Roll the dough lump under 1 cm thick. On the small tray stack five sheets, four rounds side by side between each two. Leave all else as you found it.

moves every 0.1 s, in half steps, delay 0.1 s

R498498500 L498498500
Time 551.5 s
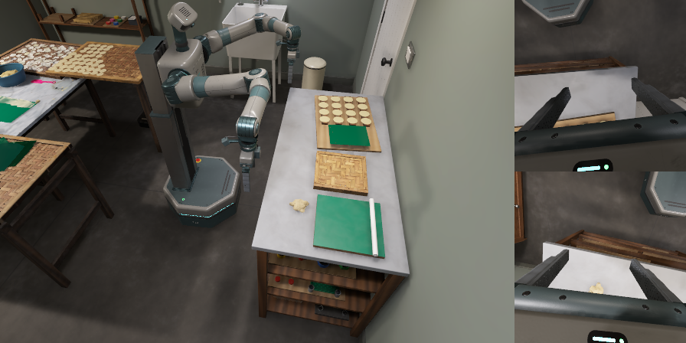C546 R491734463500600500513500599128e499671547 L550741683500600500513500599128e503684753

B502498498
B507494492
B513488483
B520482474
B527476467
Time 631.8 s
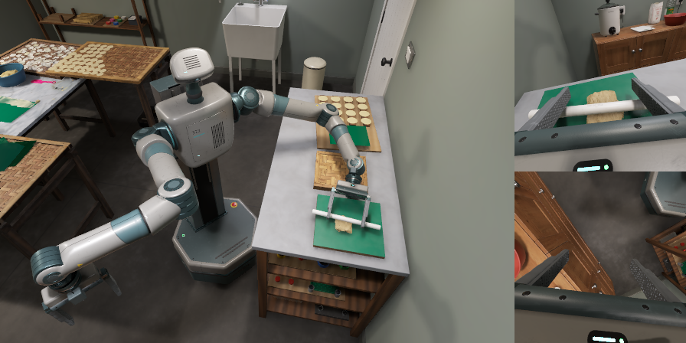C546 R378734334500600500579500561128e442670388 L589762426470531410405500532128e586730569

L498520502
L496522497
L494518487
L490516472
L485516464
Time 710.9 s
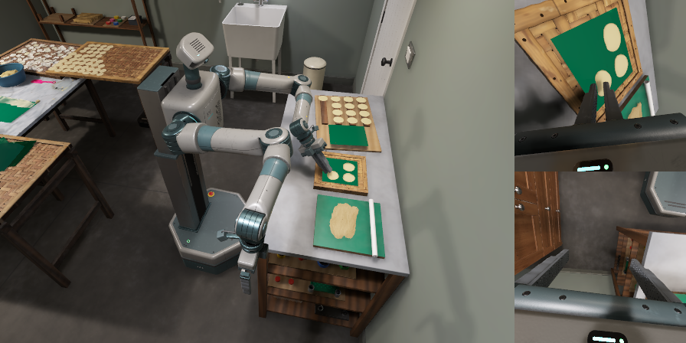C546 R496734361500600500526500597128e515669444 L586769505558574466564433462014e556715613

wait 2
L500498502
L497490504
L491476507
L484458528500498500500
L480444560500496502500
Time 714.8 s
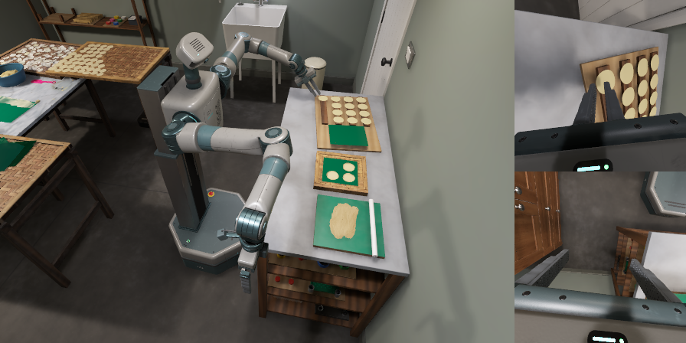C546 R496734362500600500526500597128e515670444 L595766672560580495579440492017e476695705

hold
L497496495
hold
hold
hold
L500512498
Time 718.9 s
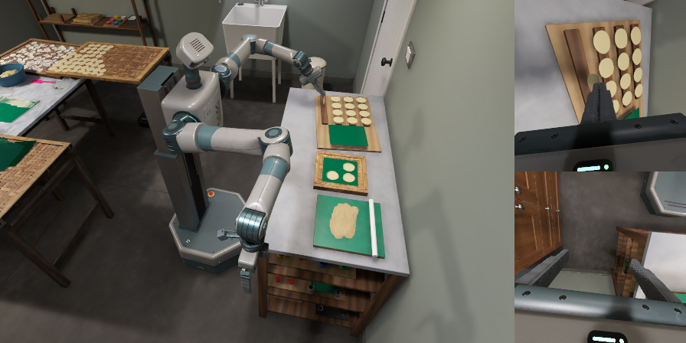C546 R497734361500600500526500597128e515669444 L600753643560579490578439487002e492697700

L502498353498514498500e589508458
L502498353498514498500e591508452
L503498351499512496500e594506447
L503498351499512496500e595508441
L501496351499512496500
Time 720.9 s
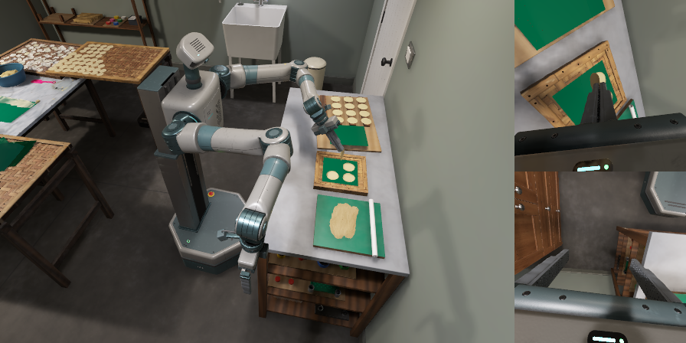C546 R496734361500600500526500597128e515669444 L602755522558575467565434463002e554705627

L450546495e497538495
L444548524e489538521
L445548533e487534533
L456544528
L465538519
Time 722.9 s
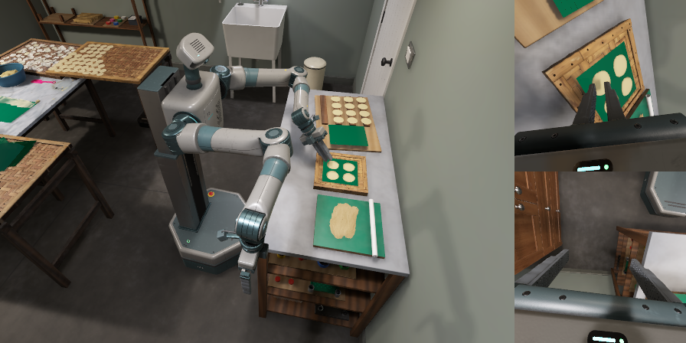C546 R496734361500600500526500597128e515669444 L589766524557575466565433462018e552713632

L513452548492462515500
L530468557489448521509
L544484563488438527500
L547492565488434527508
L549494565486432526500
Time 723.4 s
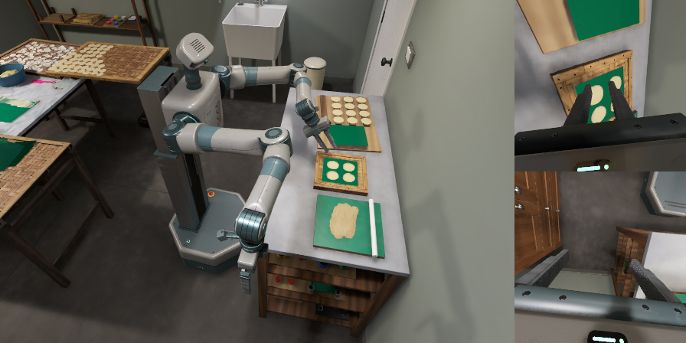C546 R496734361500600500526500597128e515669444 L595759536555581481582443494044e552708633

L547494565486432526509e503494492
L547494565486432526500e503494492
L548494563486432526509e503494490
L548494563486434526500e504496488
L546494563486434526509e506494483
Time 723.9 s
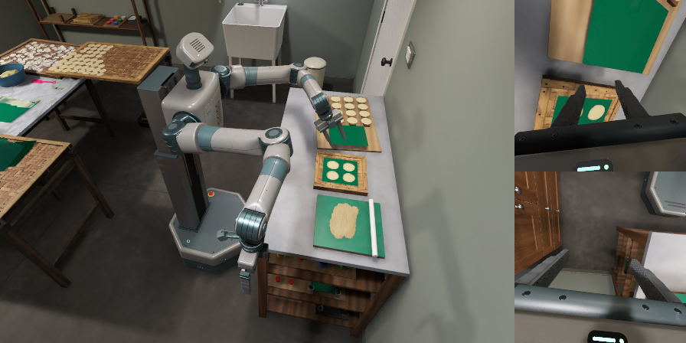C546 R496734361500600500526500597128e515669444 L605758549543590497583461540062e552707632

L546494561488434527500
L544494561488434527508
L544492559486432526500
L544492559486432526509
L544490559486432526500
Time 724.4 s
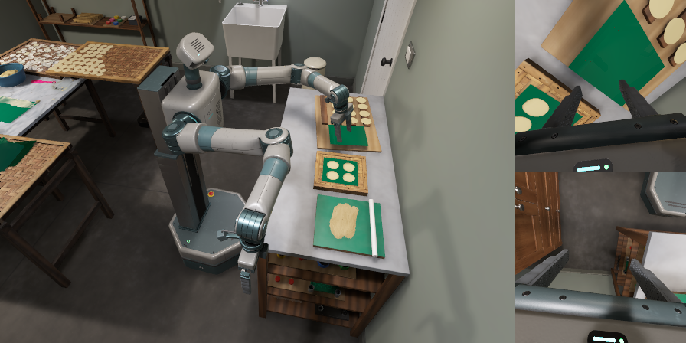C546 R496734361500600500526500597128e515669444 L615757561524597504559482579088e554706629

L543492556486434526509
L541496552486434524500
L537502550488436525503
L531516541491446521500
L526532534494460515500
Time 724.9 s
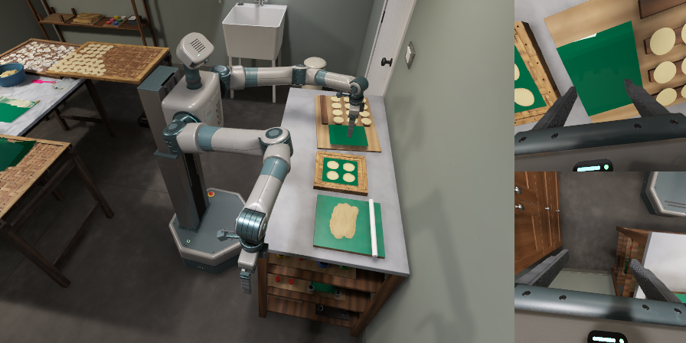C546 R496734361500600500526500597128e515669444 L624757572503600502519498598100e555704622

L515542522
L508544513498490502500
L503530506
hold
hold
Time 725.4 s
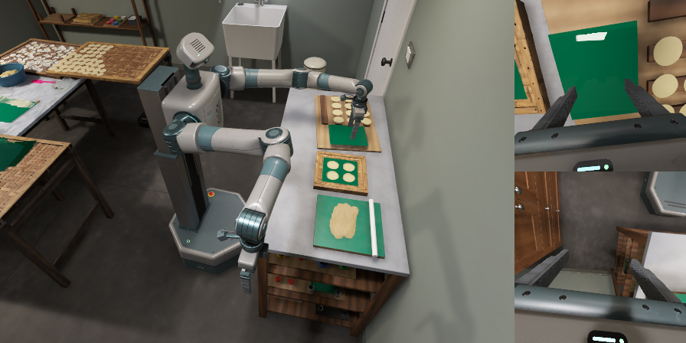C546 R496734361500600500526500597128e515669444 L627765575499600500509500600100e555707620

hold
hold
L496508501
L494516501e501504496
L494522501
L496520499
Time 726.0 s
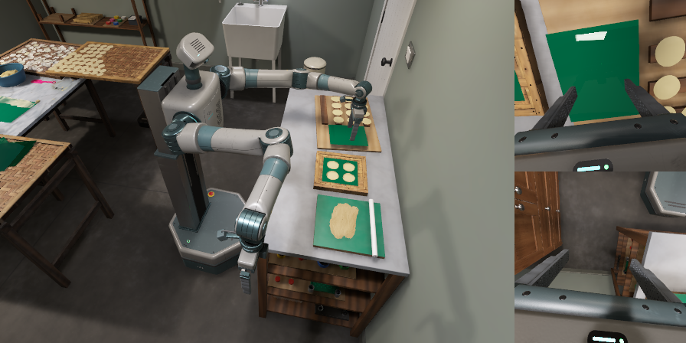C546 R496734361500600500526500597128e515669444 L627767575499600500509500600100e555708621

L496516499500502500500
L496510499
hold
hold
L498508500500500500490
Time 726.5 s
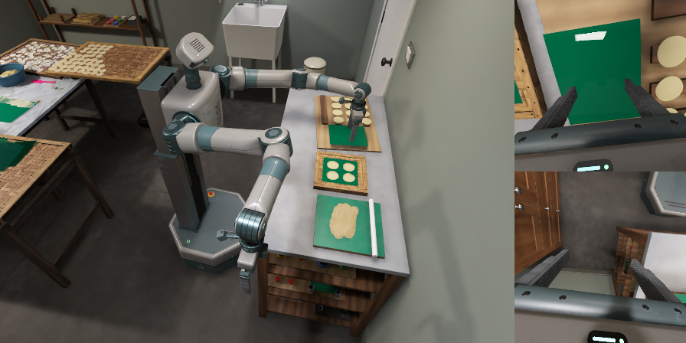C546 R496734361500600500526500597128e515669444 L626768575500600500510500600100e555709621

L498508500500500500490
hold
L498508502500500500503
L498506502500500500497
L498502502
L498498502500500502490
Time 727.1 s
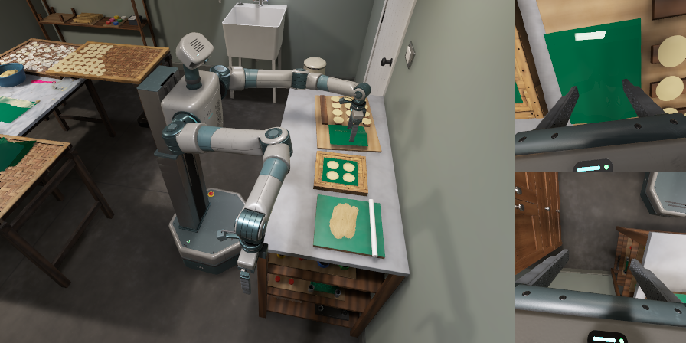C546 R496734361500600500526500597128e515669444 L626768574500600500510500600089e555709621

L498496502500500502490
L496496501500500500490
L496498501500500500490
L496498501500500500490
L498498502500500500490
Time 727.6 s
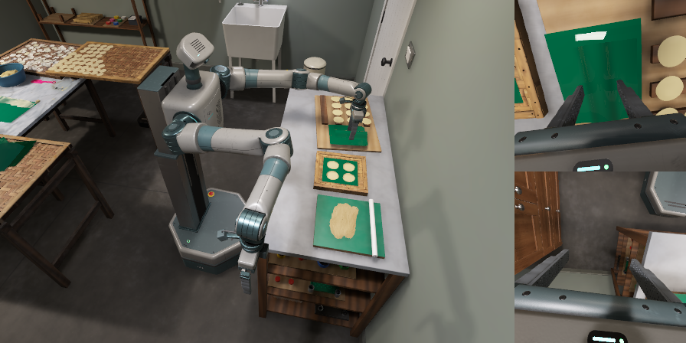C546 R496734361500600500526500597128e515669444 L626768574499600500510500600069e555709621

L498498500500500500490
L498500502500500500490
L498500502500500500490
L498500502500500500490
L498500502500500500490
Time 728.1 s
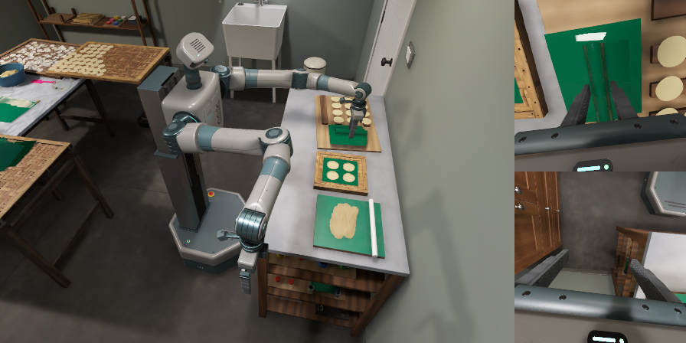C546 R496734361500600500526500597128e515669444 L626768575499600500510500600041e555709621

hold
hold
L498484502500500498503
L496464499
L496428497
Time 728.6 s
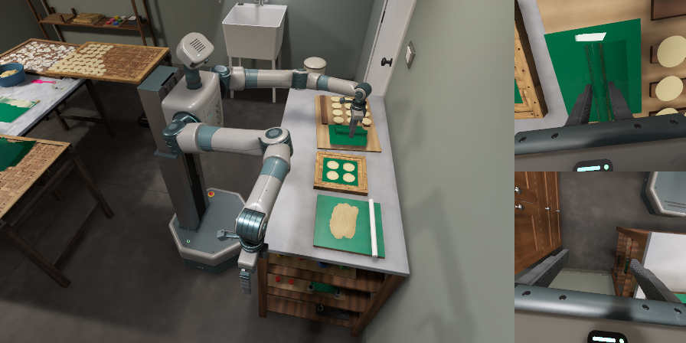C546 R496734361500600500526500597128e515669444 L626768575499600500510500600035e555709621

L492404487
L480410455500502500500
L465434418500504502500e511468449
L455466389500506502500e509486439
L451484376e510494429
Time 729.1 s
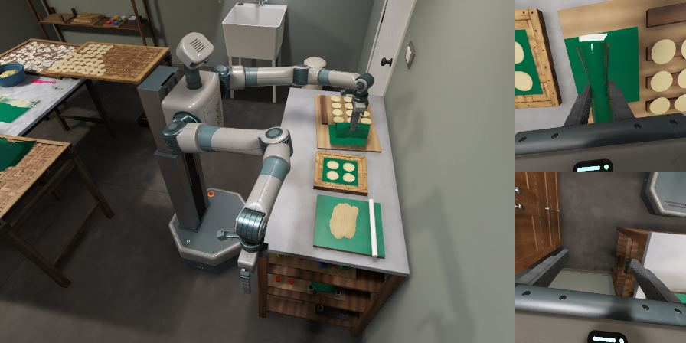C546 R496734361500600500526500597128e515669444 L623752566500600500511500599035e557701616

L447494371500506500500
L447498371
L445500371500506500500
L447500371498506500500
L448500369498506500500
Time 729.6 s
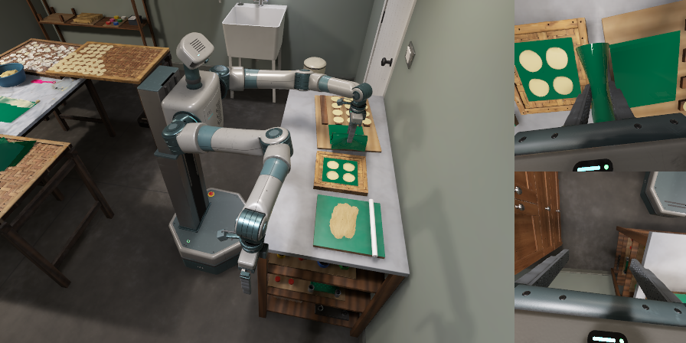C546 R496734361500600500526500597128e515669444 L613751539500600501515500599035e558702600

L447500371498506500500e495498402
L450506378500506500500e492496400
L455514391e488498412
L466528423e489512432
L480534457498502500500
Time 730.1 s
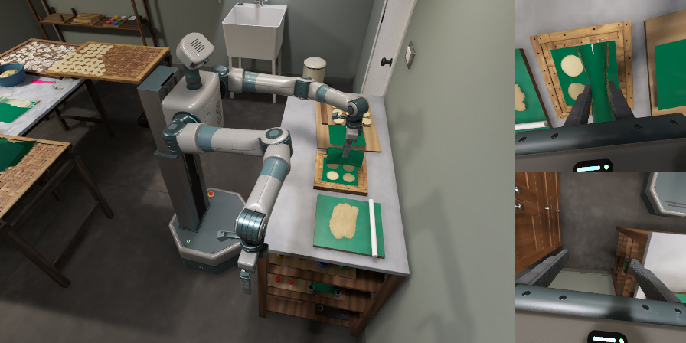C546 R496734361500600500526500597128e515669444 L603753514500600501519499598035e556702582

L492528485
hold
hold
hold
hold
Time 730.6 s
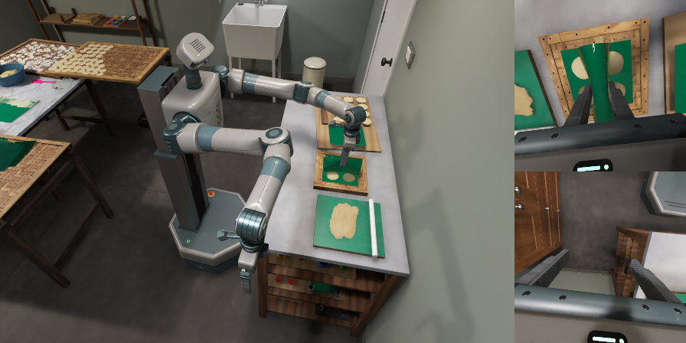C546 R496734361500600500526500597128e515669444 L602757510500600500520500598035e556704581

L497506504
L497514504500500500503
L497518504
L497518504500500500512
L498516502
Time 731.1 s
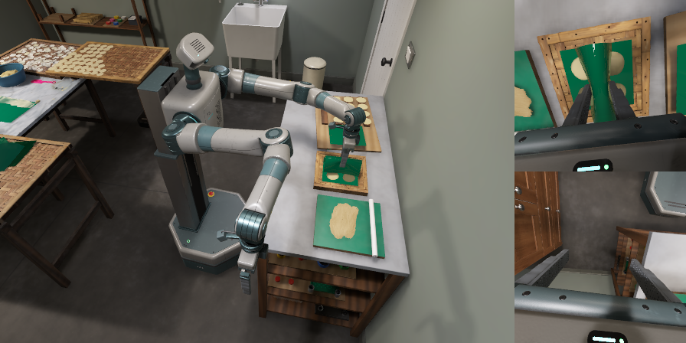C546 R496734361500600500526500597128e515669444 L601760510500600500520500598049e556706581

L498516502500500500514
L498514502
L498514502500500500518
L497510504
L497506504500500500518
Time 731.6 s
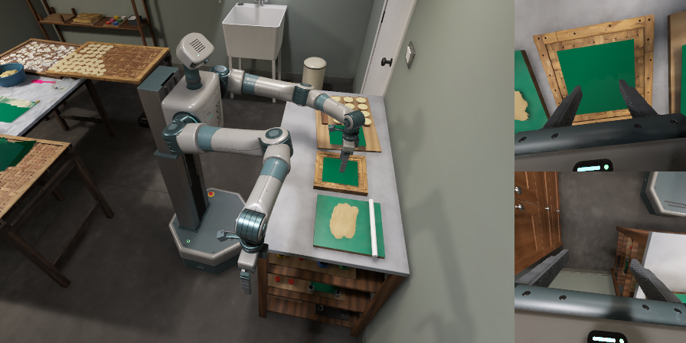C546 R496734361500600500526500597128e515669444 L601763510499600500520500598082e556708581

L497500504
L497496504
L498494502
hold
hold
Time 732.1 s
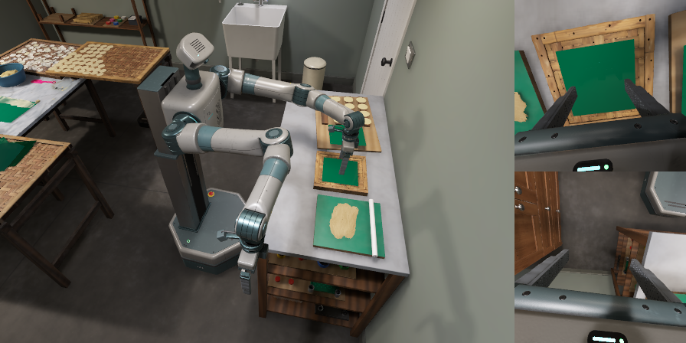C546 R496734361500600500526500597128e515669444 L601763510499600500520500598100e556708581

hold
hold
hold
L497498504
L497498506
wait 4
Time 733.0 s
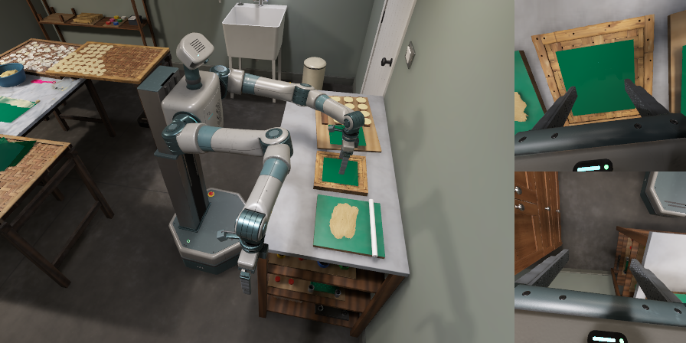C546 R496734361500600500526500597128e515669444 L601763510499600500520500598100e556708581

L499482506
L498468512500502498493
L501462538503512494500
L500468569508526489491
L504482604510538485500
L505494622512546484491e506500614
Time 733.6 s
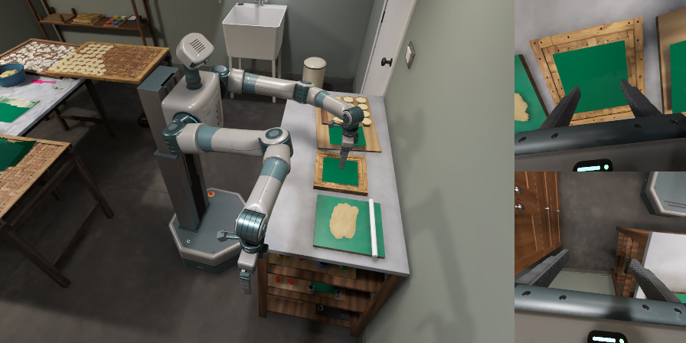C546 R496734361500600500526500597128e515669444 L602758517504600503528497596084e557706591

L505502634515550482500e500500627
L505504636517550480491e494498630
L503502636517550480500e488498630
L503504636517550480492e482496629
L505502634517552482500
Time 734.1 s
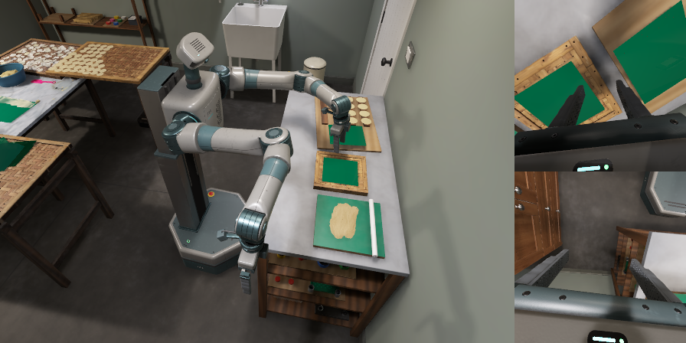C546 R496734361500600500526500597128e515669444 L603759544520598509558481579059e556706619

L505502634515552482491
L505504634515550482500
L505504634515550480491
L506502632515550480500
L504502630517550480491
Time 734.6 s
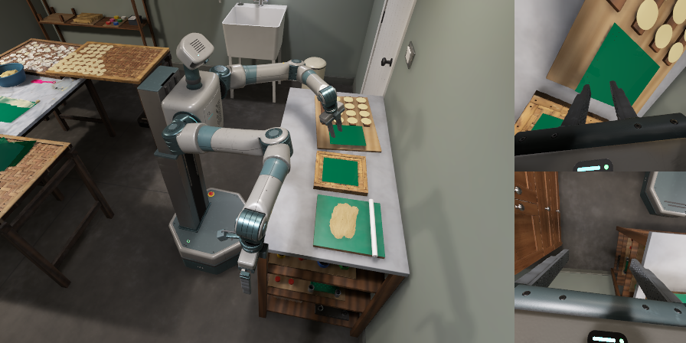C546 R496734361500600500526500597128e515669444 L605759569535593509577466554040e549705642

L504502630517550480500
L502502628517552480491e412492627
L504502630515552480500e402488624
L503502626515550480494
L504508614513546480500
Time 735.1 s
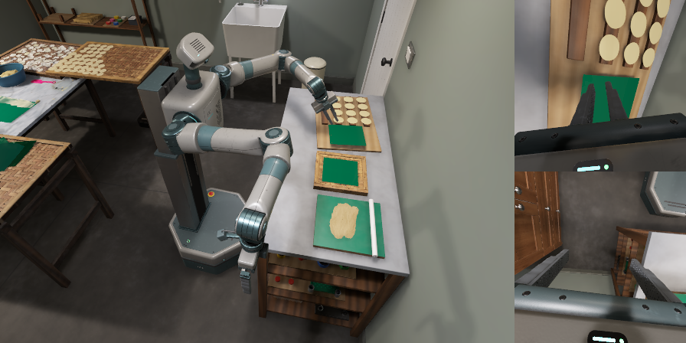C546 R496734361500600500526500597128e515669444 L607760599552585502584448515016e528704675

L507514596512542484500
L511526566510528489500
L513532538
L508526515
L503512505500502498500
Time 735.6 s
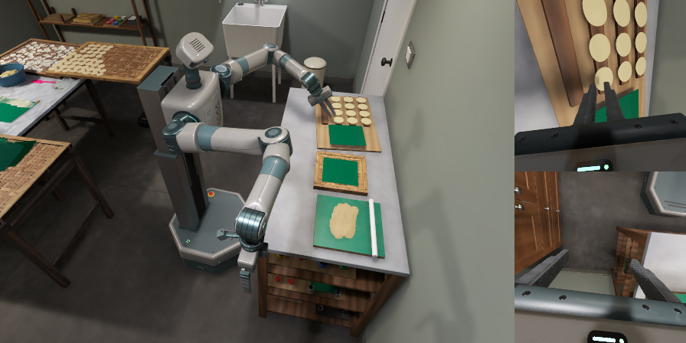C546 R496734361500600500526500597128e515669444 L609765615559580495580440492016e516704685

hold
hold
hold
L498498500
hold
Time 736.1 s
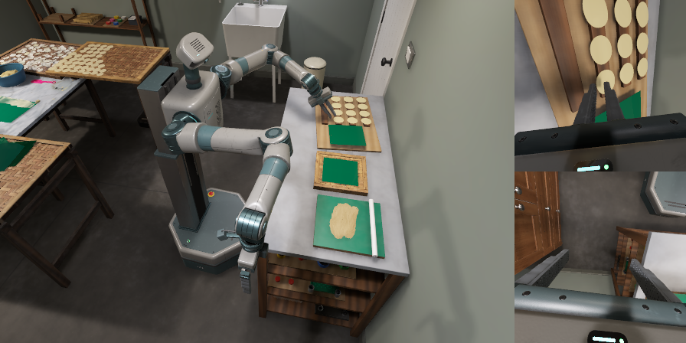C546 R496734361500600500526500597128e515669444 L609766615560580494580440492016e516704685

hold
L499498496
hold
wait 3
L500514500
L502528498
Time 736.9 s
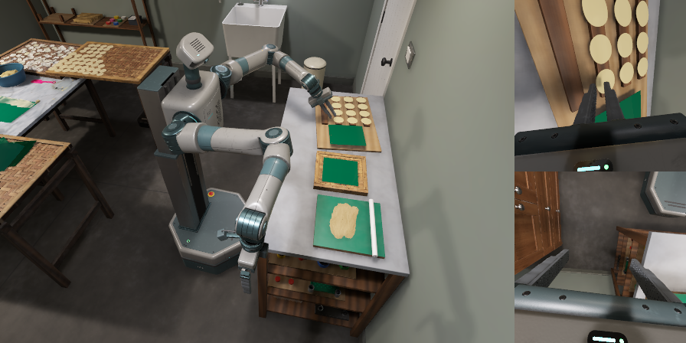C546 R496734361500600500526500597128e515669444 L610766615560580494580440492016e516705685

L502534498
L502528498
L506516499
L510506497
L514500498
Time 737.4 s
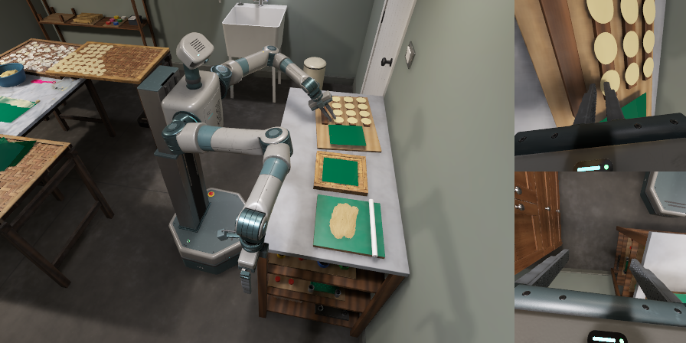C546 R496734361500600500526500597128e515669444 L611772614560580494579440492016e517707684

L516500498500500500496
L512498498
L506494499500500500497
L500488500
L498486500500498500497
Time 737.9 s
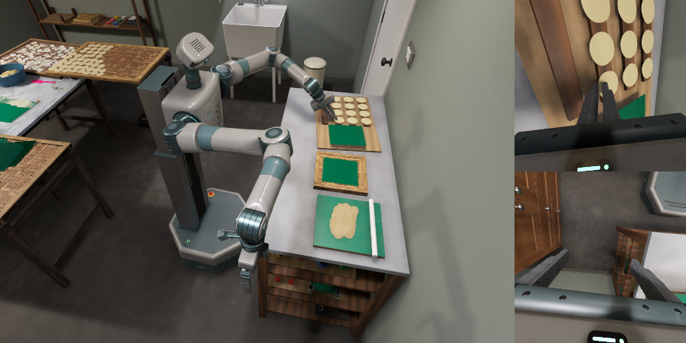C546 R497734361500600500526500597128e515669444 L613772614560580494580440492009e519707683

hold
L498494500500500500497
hold
hold
L498498500500500500506
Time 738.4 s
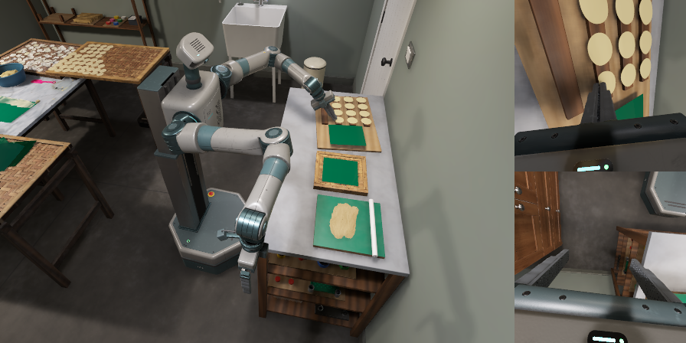C546 R496734361500600500526500597128e515669444 L614771614559580494580440492002e519707683

hold
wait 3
L496480499
L496458497
L497422492
L499400480e518466488
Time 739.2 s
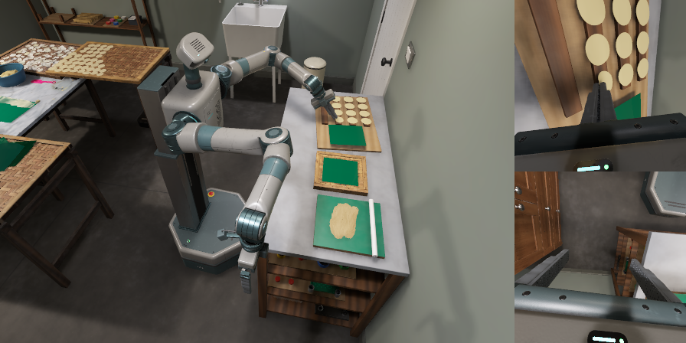C546 R496734361500600500526500597128e515669444 L613767614559580494580440492002e519706683

L500408441500506498500
L504434402500510498500
L504466371498514498500
L506484357499516496500
L506494353499516496500e574510417
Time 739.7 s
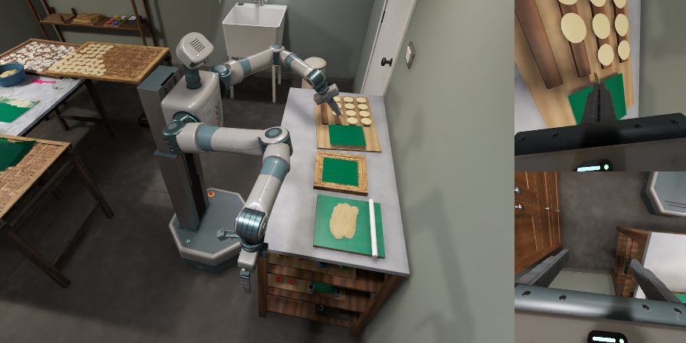C546 R496734361500600500526500597128e515669444 L614753595560579490578439487002e529702674

L505496351499516496500e576508408
L505498351499516496500e572506405
L503496351499516496500
L505498351499516496500
L502498353499516496500
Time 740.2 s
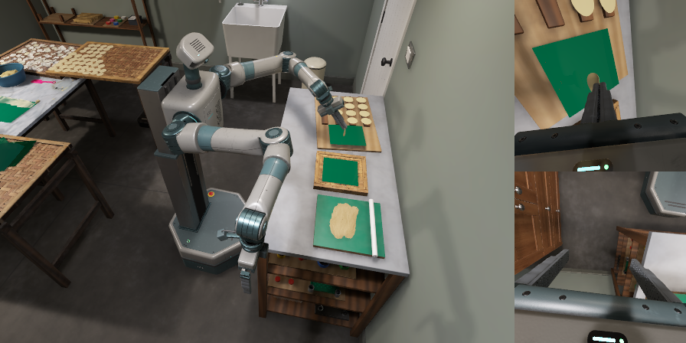C546 R496734361500600500526500597128e515669444 L616753567560578483575437480002e540703659

L504500353498516498500
L504498353499516496500
L504498353499516496500
L502498353499516496500e538506384
L502498353499516496500e533502381
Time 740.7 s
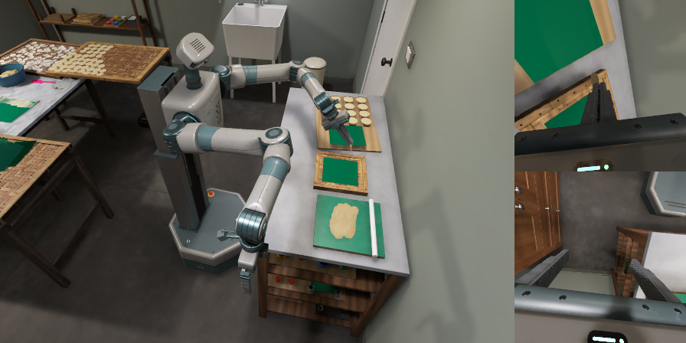C546 R496734361500600500526500597128e515669444 L617753533559577475571436471002e553706632

L504496353499516496500e530498375
L504496353499516496500
L502500357499516496500
L496512372499514496500
L488528399496512497500
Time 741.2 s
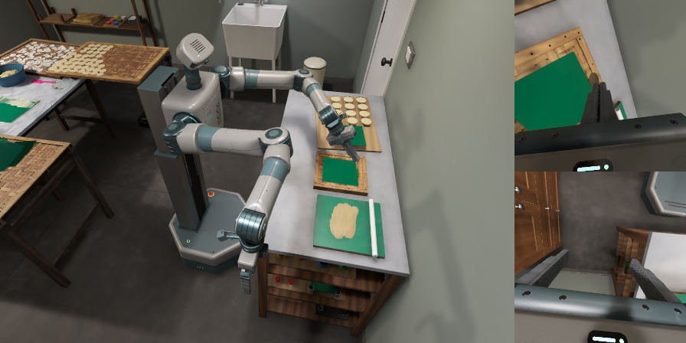C546 R496734361500600500526500597128e515670444 L618753506558575469566434464002e557706611

L467542449
L450548495
L442548524
L445548533
L456544528
